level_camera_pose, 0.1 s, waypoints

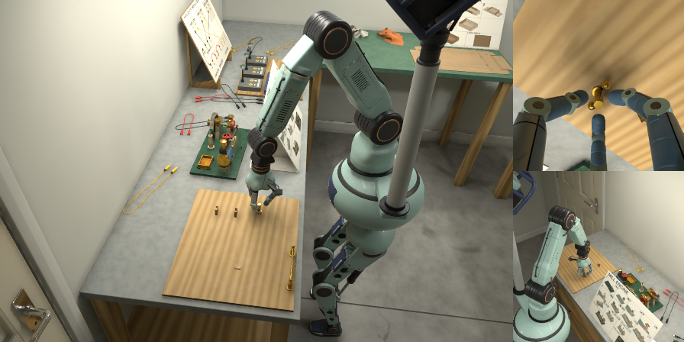R 35 942 948, 0 100 -1, -99 0 -14, 30, tips 0 -23 146, 20 11 146, -20 12 147. Base. Camera 1853, 2 65 76, 100 -3 0
R509736487500600499401500486030t500500500i500500500m500500500 B500500500

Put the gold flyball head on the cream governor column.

R509737487499600500401499488030i500501500m500500499 B499500500
